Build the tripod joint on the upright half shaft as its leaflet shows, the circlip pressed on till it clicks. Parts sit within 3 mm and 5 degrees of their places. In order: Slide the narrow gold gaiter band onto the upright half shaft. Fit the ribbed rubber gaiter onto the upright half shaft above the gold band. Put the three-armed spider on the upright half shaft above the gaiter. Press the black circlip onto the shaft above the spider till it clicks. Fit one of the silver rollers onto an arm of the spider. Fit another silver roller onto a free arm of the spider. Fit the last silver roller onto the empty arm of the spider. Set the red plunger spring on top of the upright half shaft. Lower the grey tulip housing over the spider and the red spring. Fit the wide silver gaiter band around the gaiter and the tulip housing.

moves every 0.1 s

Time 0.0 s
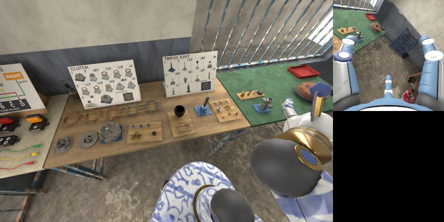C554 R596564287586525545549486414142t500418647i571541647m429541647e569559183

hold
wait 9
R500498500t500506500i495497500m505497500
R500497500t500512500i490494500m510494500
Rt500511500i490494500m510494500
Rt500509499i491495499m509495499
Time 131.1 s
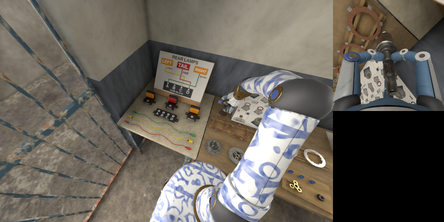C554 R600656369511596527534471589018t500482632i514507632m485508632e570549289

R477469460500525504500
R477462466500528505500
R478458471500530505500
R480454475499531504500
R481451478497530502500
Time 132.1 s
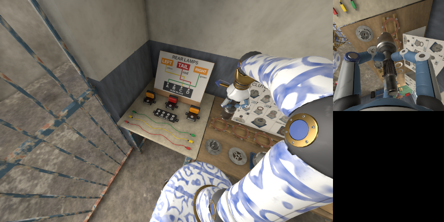C554 R582619343521597509591477535018t500482632i514507632m485508632e551533262

hold
hold
hold
hold
hold
B500498500
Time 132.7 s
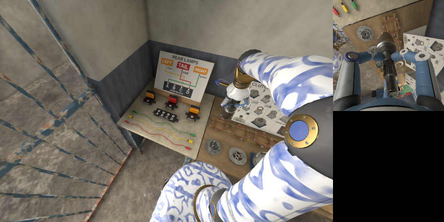C554 R582618343522597508591477535018t500482632i514507632m485508632e550533262

B500495500
B500490500
B499486500
B499483500
B499479500
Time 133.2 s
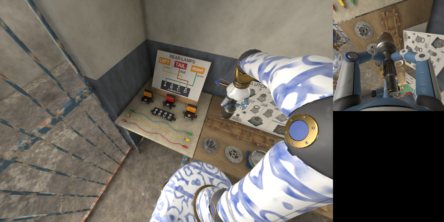C554 R582618343522597508591477535018t500482632i514507632m485508632e550533263

B499475500
R501498499 B499472500
B498469500
B498465500
Ri478491482m520488483 B498461500
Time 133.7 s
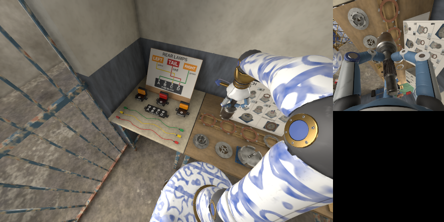C554 R582619343522597508591477535018t500482632i514507632m485508632e549533263

B498458500
B498455500
B498453500
B498450500
B498448500
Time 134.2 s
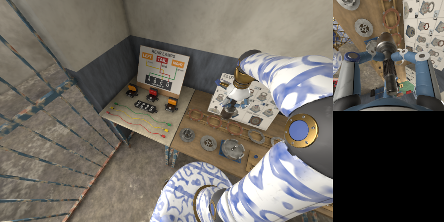C554 R582619343522597508591477535018t500482632i514507632m485508632e548533263

B498446500
B497444500
B497442500
B497440500
B498439500
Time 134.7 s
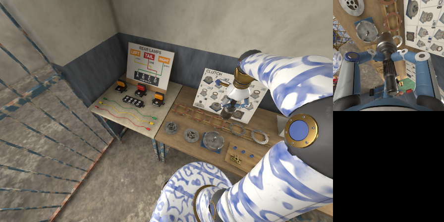C554 R582619343522597508591477535018t500482632i514507632m485508632e548533264

B497438500
B497437500
B497437500
B497437500
B497437500
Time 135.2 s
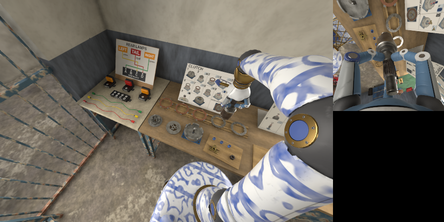C554 R582619343522597508591477535018t500482632i514507632m485508632e547533264

B497437500
B497437500
B497437500
B498438500
B498440500
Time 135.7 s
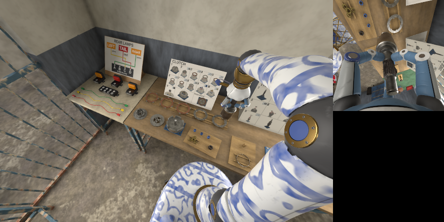C554 R582619343522597508591477535018t500482632i514507632m485508632e548533264

B497442500
B497443500
B498445500
B498447500
B498449500
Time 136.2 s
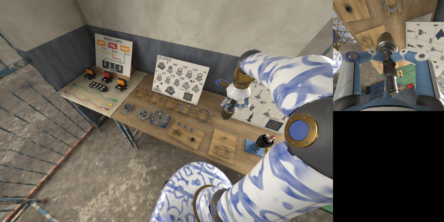C554 R582619343522597508591477535018t500482632i514507632m485508632e548533263

B497451500
Rt500515488i478492482 B498454500
B498457500
B498460500
B498464500
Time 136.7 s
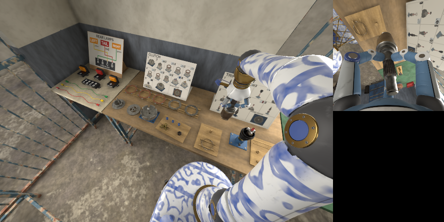C554 R582619343522597508591477535018t500482632i514507632m485508632e549533263

B499467500
R499497500 B499470500
B499473500
B499477500
B499481500
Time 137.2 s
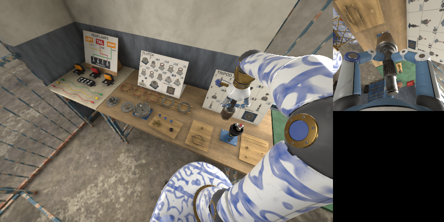C554 R582619343521597508591477535018t500482632i514507632m485508632e549533263

B499486500
B499489500
B500493500
hold
hold
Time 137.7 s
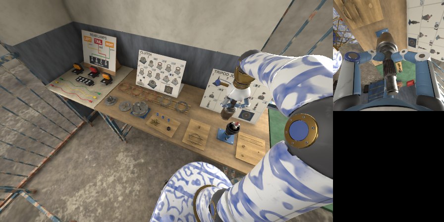C554 R582619343521597508591477535018t500482632i514507632m485508632e550533262

hold
hold
hold
hold
hold
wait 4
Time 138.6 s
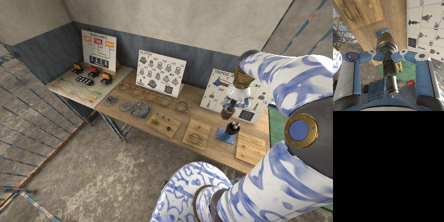C554 R582619343522597508591477535018t500482632i514507632m485508632e551533262

R508492502
R519487505499499501500
R533489509498499503500
R542494512498499504500
R544499513498498505500
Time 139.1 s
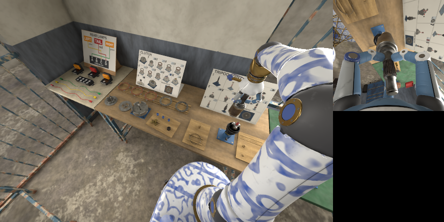C554 R596616348516598506591483537018t500482632i514507632m485508632e554536269

R542502511498498504500
R531506508498499502500
R519508505499499501500
R507504502
R502499500
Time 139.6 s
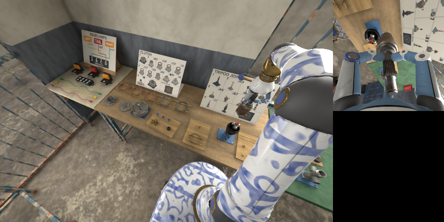C554 R608620351512599504591487539018t500482632i514507632m485508632e561541279

hold
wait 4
R499497499
R499496499
R499496499
hold
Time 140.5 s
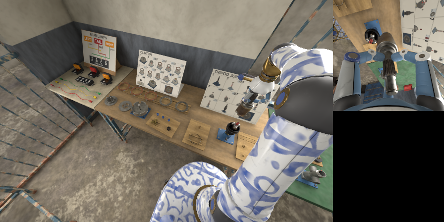C554 R608619351512599504591487539018t500482632i514507632m485508632e561541279

hold
R496497490500501500500
R492497481
R490496476500501501500
R490497477
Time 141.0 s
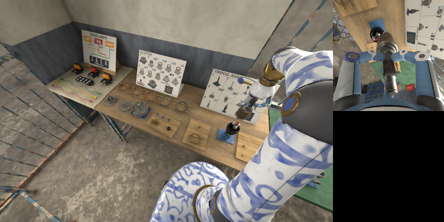C554 R605619345512599504592487538018t500482632i514507632m485508632e559538274

R491501478499501501500
R492505480
R495509486
R498513494500501500500
R499513498
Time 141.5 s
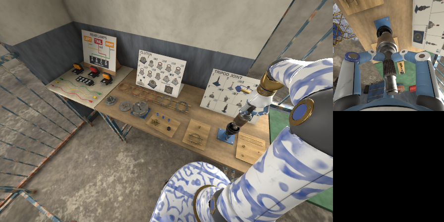C554 R602626337512599503592488536018t500482632i514507632m485508632e557535268

R499511500
R499505499
R500500499
hold
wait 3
R500498499500502500500
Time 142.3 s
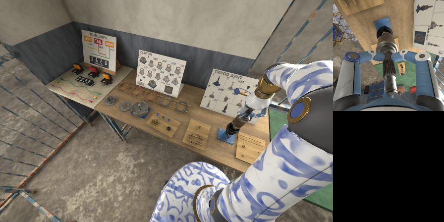C554 R602628337511599503592488536018t500482632i514507632m485508632e558536269

R500500498
R499502498
R499502499
R500502500
R500502500
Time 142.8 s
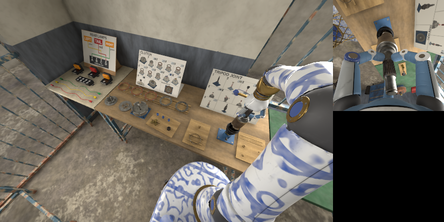C554 R602631336512599503593488535018t500482632i514507632m485508632e558536270

R500502499
R499502499
R500502500
R500502500
R499503499
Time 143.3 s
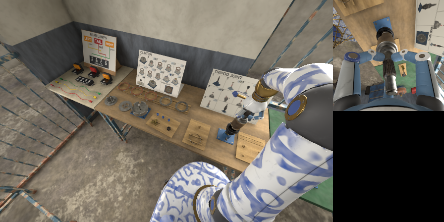C554 R602634336512599503593488535018t500482632i514507632m485508632e558537271

R499503499
R500502500
R500502500
R500502499
R499502499
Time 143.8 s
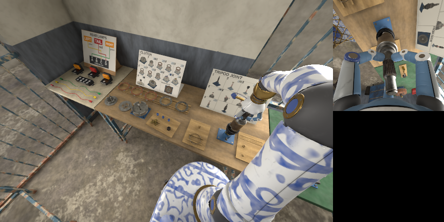C554 R602637336512599503593488535018t500482632i514507632m485508632e559537272

R499502500
R500504500
R500503500
R500502499499500500500
R499502500
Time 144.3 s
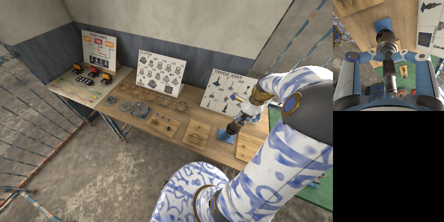C554 R602639337512599503593488535018t500482632i514507632m485508632e559538273

R499502500
R499502500
R500501500
R500499500
hold
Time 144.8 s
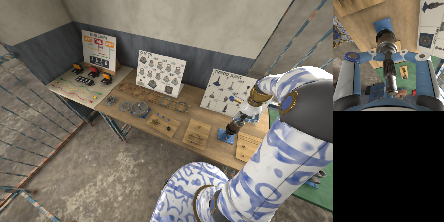C554 R602641337512599502593489535018t500483631i514507632m485508632e559538275

hold
R500501500t500508495i488496492m512493492
Rt500499500i499500500m501500500
R499500499i501500500m499500500
Rt500498500i501501500m499500500
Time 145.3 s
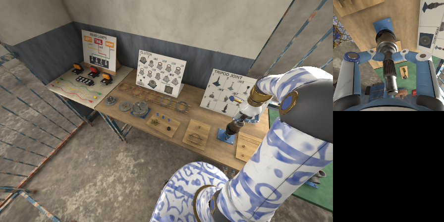C554 R602641337512599502593489535021t500481632i516508632m483509633e559538275

Rt500498500i501501500m499501500
Rt500497500i502501500m498501500
Rt500492500i508505499m493505499
Rt500488501i513508499m488507499
Ri510506500m491506499
Rt500495501m495503501
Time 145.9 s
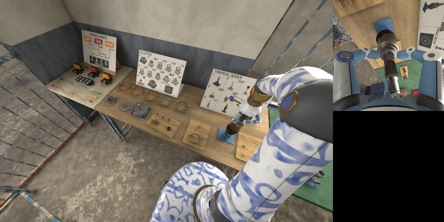C554 R602642337512599502593489535045t500469632i526515632m473515632e559538275

Ri501501501m499501501
hold
hold
hold
hold
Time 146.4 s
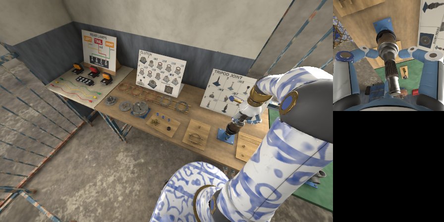C554 R602642337512599502593489535048t500468633i528516633m472516633e559538275

R501500501
hold
hold
hold
R500489499
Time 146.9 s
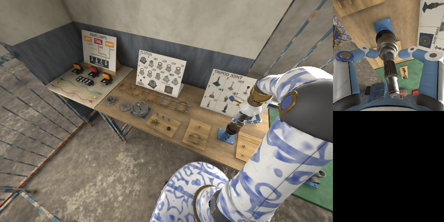C554 R602642337512599502593489535048t500468633i528516633m472516633e559538275

R500476499
R500465499499500499500
R498460499t500499502i503502503m498501503
R491462498501500501500t500495507i508504510m493504510
R481471496504500502500t500488513i509505512m491505512
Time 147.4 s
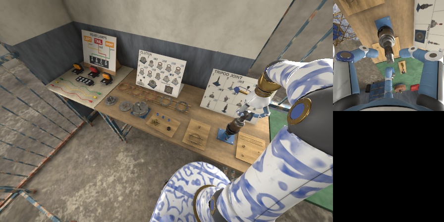C554 R601624336512599502593488535054t500466636i531518637m469518637e557535267

R467489494507500502500t500484511i514508510m486508510
R455507493510501502500t500482506i515509505m485509505
R451519492510501503500t500484502i513508502m487508502
R453524492510500503500
R455528493509500502500t500495499
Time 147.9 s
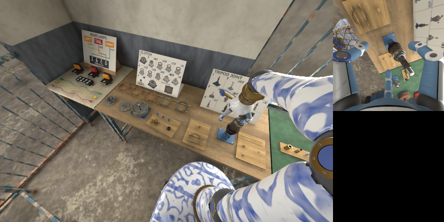C554 R579628333508598518594486532100t500441647i550529647m450529647e551531252

R457531493507501502500
R459534494504501502500
R462537494502501501500
R464540495499501501500
R466542495496501502500
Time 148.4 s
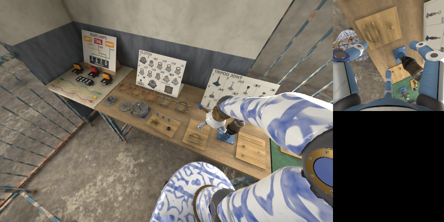C554 R557647330508597524595485529103t500440646i551530647m449530647e549532254

R471545497494502503500
R475547497492502503500
R480549498490501503500
R484549498489501504500
R490544499491501504500
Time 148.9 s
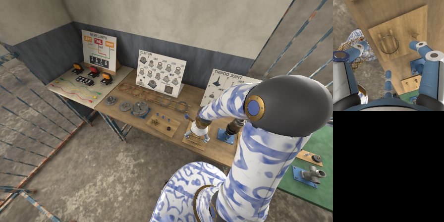C554 R545673328504600508596494528103t500440646i551530647m449530647e546540281

R495537500493500504500
R498526500495500503500
R499516500497500501500
R500507500
hold
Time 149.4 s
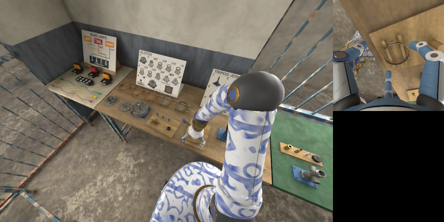C554 R543686327500600499596500528103t500440646i551530647m449530647e547549294

hold
hold
hold
R499506500
R499511501500500501500
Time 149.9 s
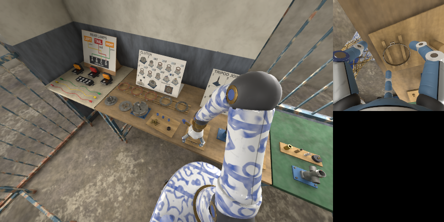C554 R543687327500600500596500528103t500440646i551530647m449530647e547549295

R499513501
R500512500
R500508500
hold
hold
Rt500506500i498499499m501499499
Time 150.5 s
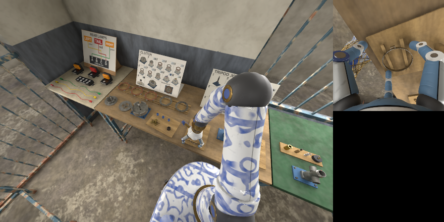C554 R543691328500600500596501528103t500440646i551530647m449530647e547553299

Rt500511500i493496499m506496499
Rt500513500i490494500m509494500
Rt500508500i491494500m510494500
Rt500504500i495497500m505498500
Rt500499500i498499500m502500500
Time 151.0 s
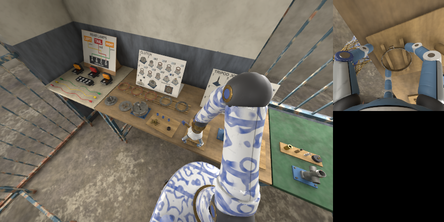C554 R543691328500600500596501528081t500453646i543524646m456524647e547553299

Rt500502500i494497500m506498500
Rt500506499i489495499m511495499
Rt500508499i487494499m512494499
Rm512495498
Rt500496501i496501500m504501500
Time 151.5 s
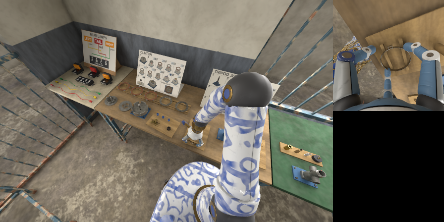C554 R543691328500600500596501528075t500460646i542521647m457522647e547553299

Ri496502500m505502500
Ri495503500
Ri494502500m506501500
Ri493501500m507500500
R500498500m508500499
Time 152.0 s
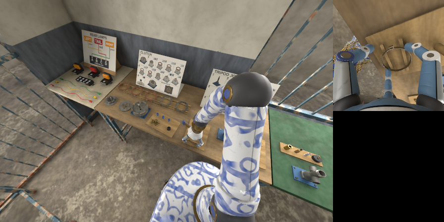C554 R543691328500600500596500528080t500455647i543524647m457524647e547553299

R500493500i492500499m509499499
R500485500i491499499
R501475500501500499500m509498499
R502465500501500497500i490498499m510498499
R506456500501500496500i489498499
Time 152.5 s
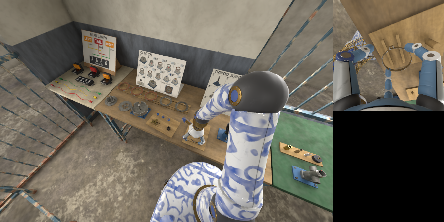C554 R543681328501600501596498528080t500455647i543524647m457524647e546546290

R509451501501500495500m511497499
R514449502501500493500i488497499m512497499
R518449502501500492500
R523451503502500492500i487497498m513497498
R526453503502501491500
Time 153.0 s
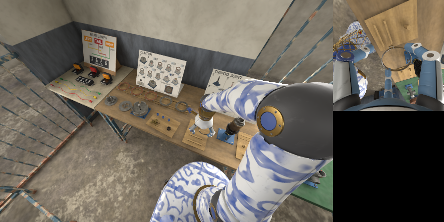C554 R552654329513599504595486528079t500455647i543524647m458524647e546535268

R530455504502501490500i486497498m514497498
R533457505502500490500i486497498
R536460506502500490500i485497498m515497498
R538462505502500490500i484497498
R540465505502500491500m516497498
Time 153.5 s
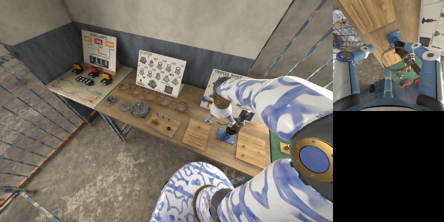C554 R570632331529595509591469526078t500455647i542523647m458523647e548532255

R542468506502500492500i483497498
R546472507502501492500m517497498
R546478506501500493500
R541493505501500495500i482497497m518497497
R533511505501500496500
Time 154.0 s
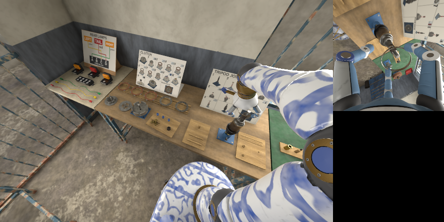C554 R593619335540591511587458525078t500455647i542523647m458523647e550532254

R519528503i481497497m519496497
R505539501
R499543499i480497497m520496497
R499542499
R499533500i479497497m521496497
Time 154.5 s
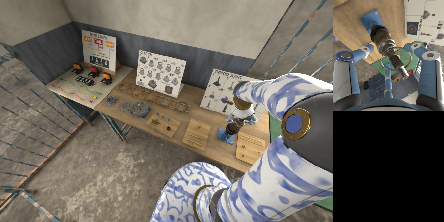C554 R598639335542590511586456525078t500455647i542523647m458523647e551534265

R499523500
R499512499i478497497m522496497
Ri478497496m522496496
Ri477497496m523496496
hold
